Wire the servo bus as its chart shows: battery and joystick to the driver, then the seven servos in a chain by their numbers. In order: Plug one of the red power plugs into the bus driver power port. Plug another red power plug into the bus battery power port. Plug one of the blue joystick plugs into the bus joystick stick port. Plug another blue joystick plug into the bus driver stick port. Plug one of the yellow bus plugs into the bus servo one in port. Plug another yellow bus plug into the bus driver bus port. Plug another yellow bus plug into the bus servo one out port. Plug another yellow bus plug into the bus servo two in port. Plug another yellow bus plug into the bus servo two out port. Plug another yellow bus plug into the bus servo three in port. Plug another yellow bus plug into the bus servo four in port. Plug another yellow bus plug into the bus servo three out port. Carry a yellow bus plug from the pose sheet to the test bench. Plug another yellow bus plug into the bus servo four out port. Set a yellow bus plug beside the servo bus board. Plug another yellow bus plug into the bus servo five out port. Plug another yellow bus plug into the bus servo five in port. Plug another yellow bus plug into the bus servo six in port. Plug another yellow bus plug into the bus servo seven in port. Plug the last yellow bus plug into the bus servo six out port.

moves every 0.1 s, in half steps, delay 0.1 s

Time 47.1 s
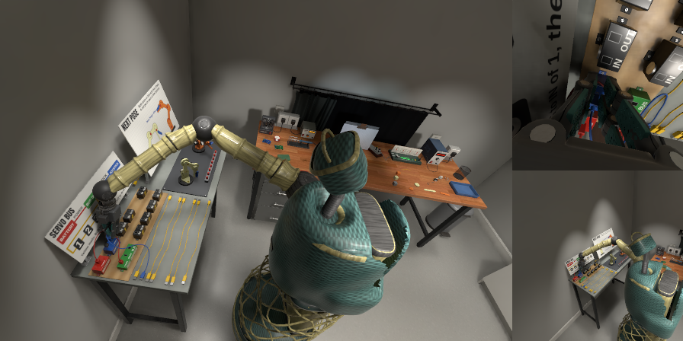C544 R375766400497597475600500490013e467669482

hold
R500498498
hold
R500498498
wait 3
R500498498
R500498498500498500500
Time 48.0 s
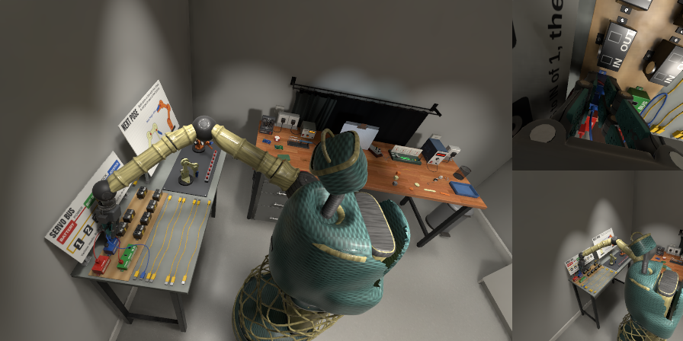C544 R375765400498597475600500490013e467669482

hold
hold
hold
R502502500502500500500
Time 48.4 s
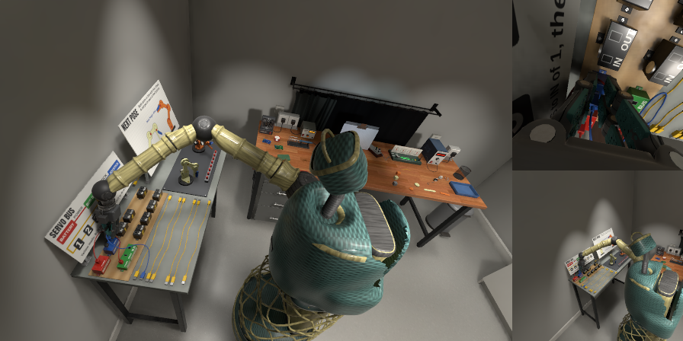C544 R375765400498597475600500491013e467669482

R502504500
R500506500
R500508500
R500510500
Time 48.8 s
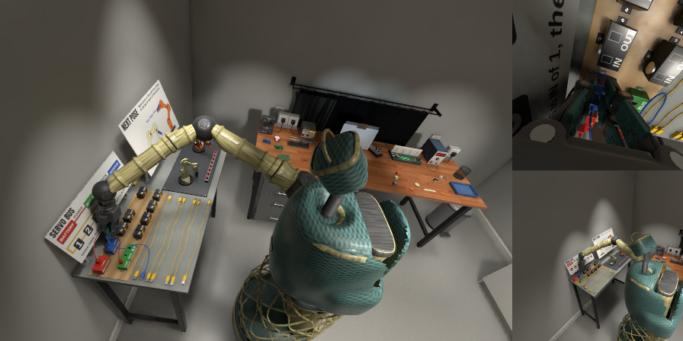C544 R375766400498597475600500491013e467669482

R500510500
R500500500500500500500
hold
hold
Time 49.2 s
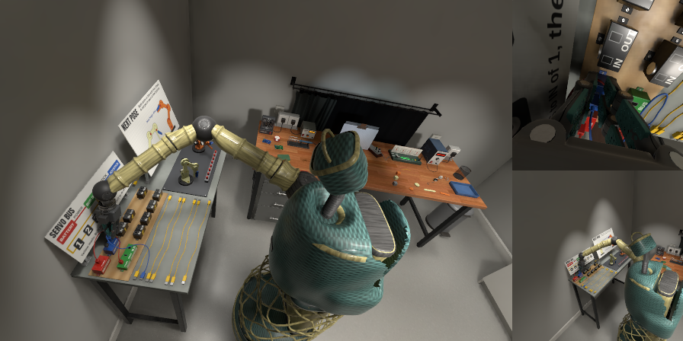C544 R375766400497597475600500491013e467669482

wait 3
R502498500
R502492500
R498484500
R496480500502502498500
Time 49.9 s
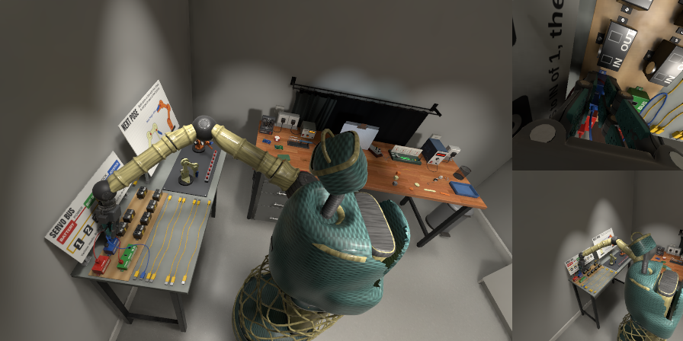C544 R375765400497597475600500491013e467669482

R494482497
R494488497
hold
hold
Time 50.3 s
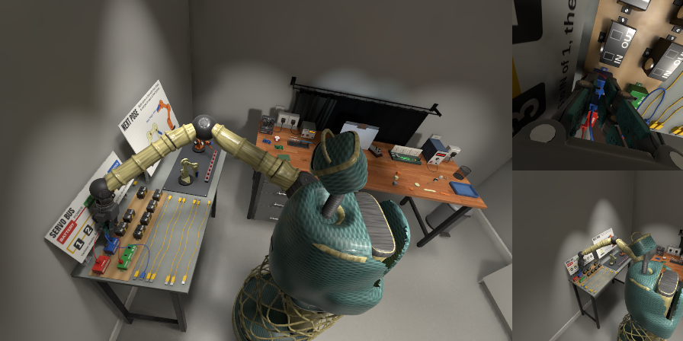C544 R374762400498597476600500490013e467667481

hold
hold
R502504498498500502500
R504508498
R504510500498500500500
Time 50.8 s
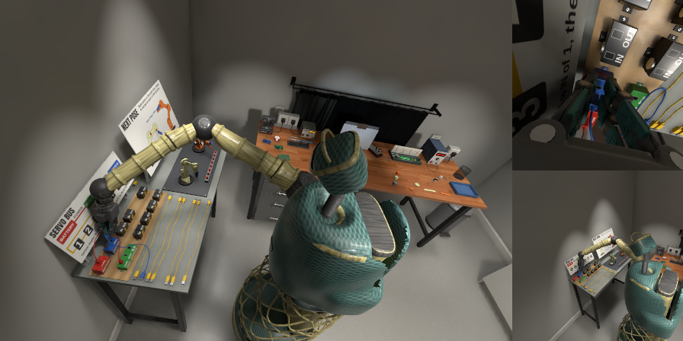C544 R374762400497597475600500490013e467667481

R504510500498500500500
R504510498
R504508498498500502500
R502506500
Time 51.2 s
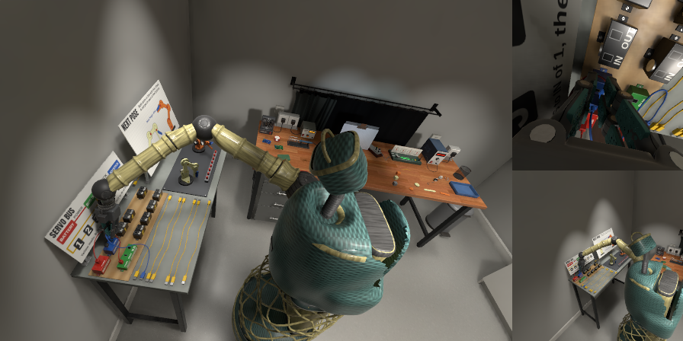C544 R375764400497596474600500491013e467668482

R500506500
R500506500
R500506498
R502506498
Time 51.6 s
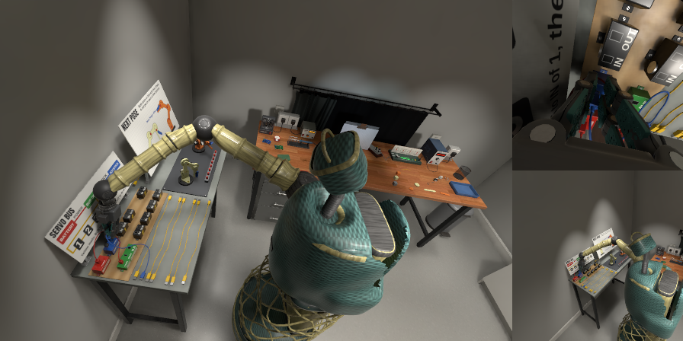C544 R375766400497596473600501490013e467669483

R500508498
R500510500
R500510498
R500500498
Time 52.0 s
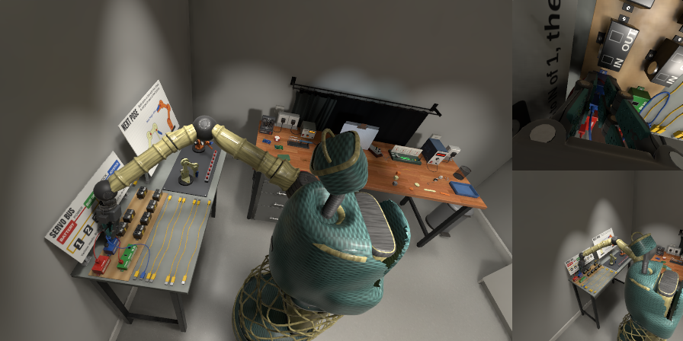C544 R375766400497596472600501491013e467670483

hold
hold
hold
hold
hold
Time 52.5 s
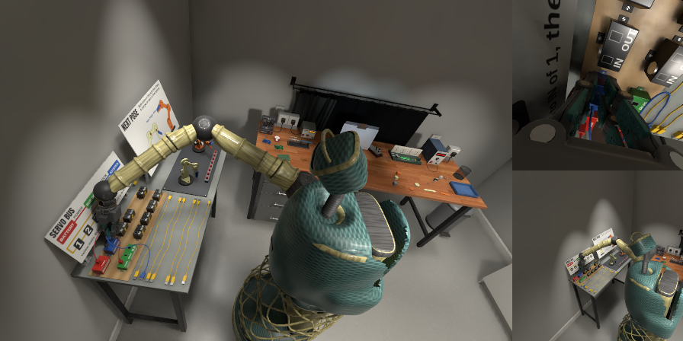C544 R375766400497596473600501491013e467669482

R500502498
R500506498
R500510498
R500516498
R500520498
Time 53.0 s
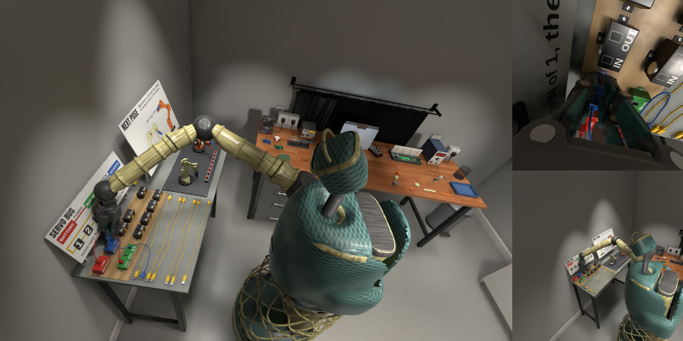C544 R375766400497596473600501490013e467669482

R500524498
R500526498
R500528498
R498502500502500500500
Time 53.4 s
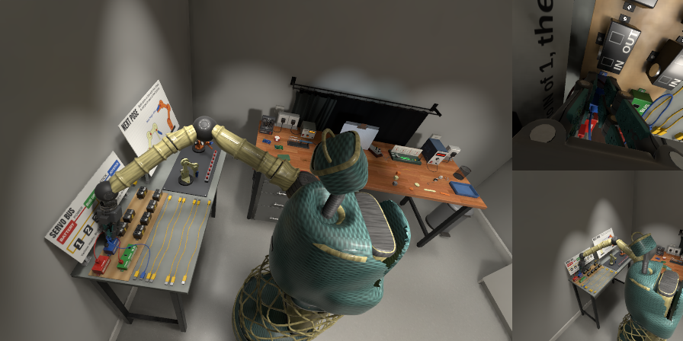C544 R375768400496596472600501491013e467671483

R498502498502500498500
hold
R500502498
hold
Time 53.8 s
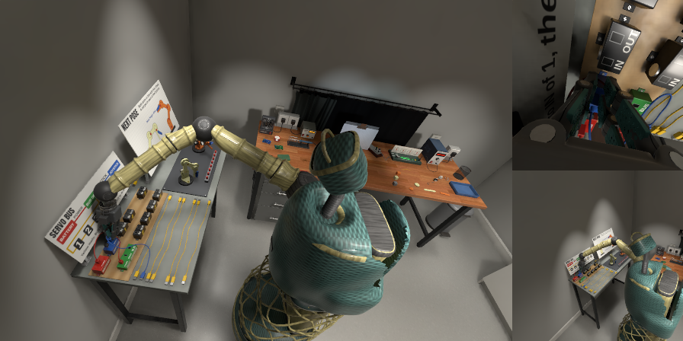C544 R375768400497596472600500491013e467670482

hold
R500504498502500500500
hold
hold
R500506498
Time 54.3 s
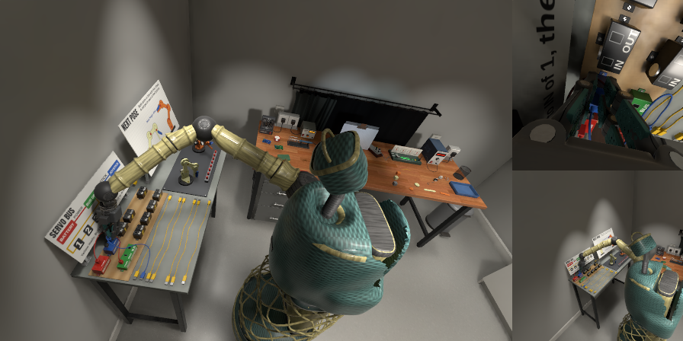C544 R375768400497596473600501490013e467670482

R500510498
R500514498
R500518498
R500522498
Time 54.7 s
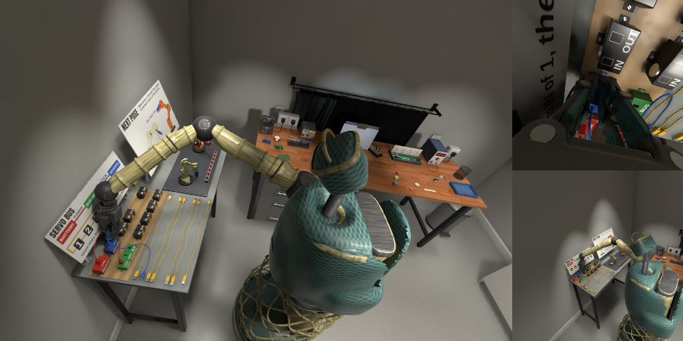C544 R375768400496596472600501490013e467670482

R500526498
R500528498
hold
R500528498
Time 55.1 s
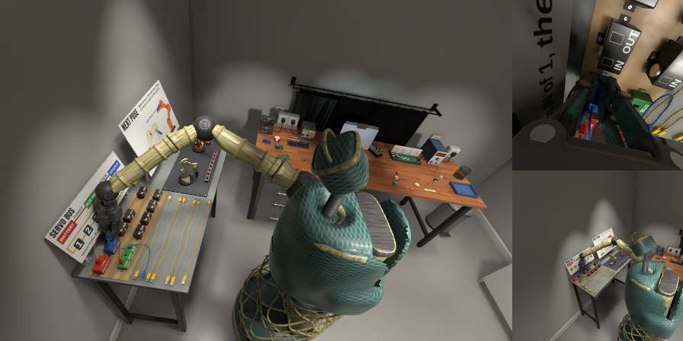C544 R375768400496596471600501491013e467671483

hold
R498504498502500498500
hold
hold
hold
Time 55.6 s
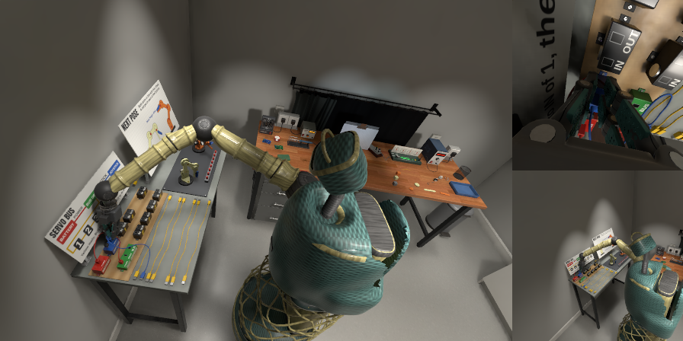C544 R375768400497596471600500491013e467670483

hold
hold
R498500500
hold
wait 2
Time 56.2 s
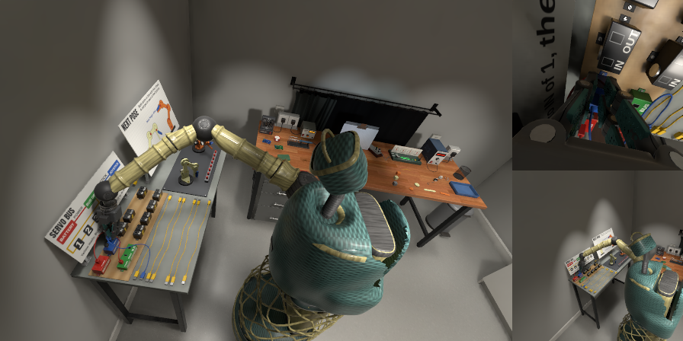C544 R375768400497596471600500491013e467670483

R500500500500500500500
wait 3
R500500500500500500510
R500500500500500500508
hold
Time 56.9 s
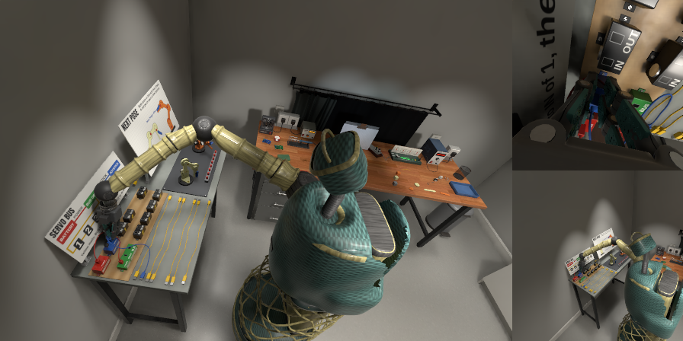C544 R375768400497596471600500491016e467670483

hold
R500496498
R502480500504500500500
R502458502
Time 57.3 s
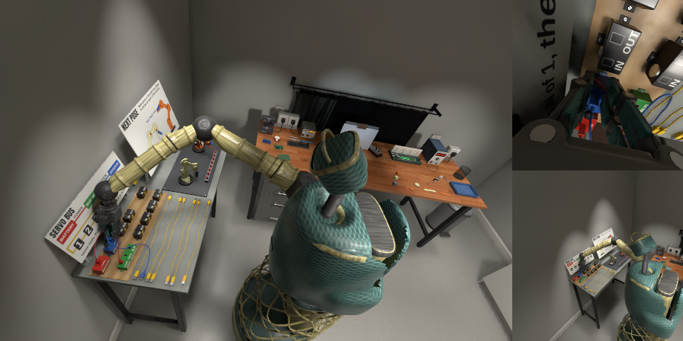C544 R375768400497596471600500491021e467670483

R506420505504504498500
R509394505506512499500e524434503
R523404495514528498500e524418485
R538440484523544495500
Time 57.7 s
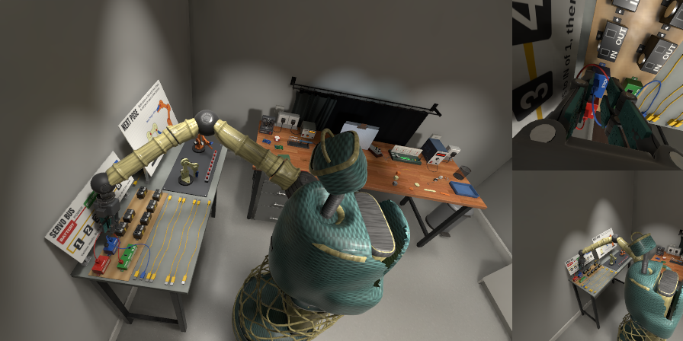C544 R376753401496597475599501487021e470660483

R548474471527556489500
R554492464530564483500
R558500464531568479500
R558500466529570477500e495460401
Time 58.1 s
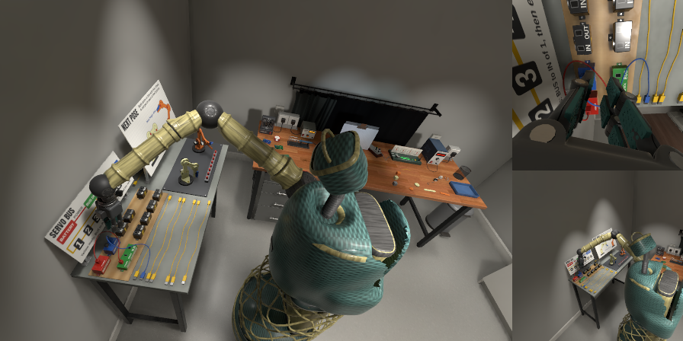C544 R386744396497600494587500450021e473642469

R560500465527570473500e492480413
R561502463523568470497
R559502462518568468500
R561500461514570465500
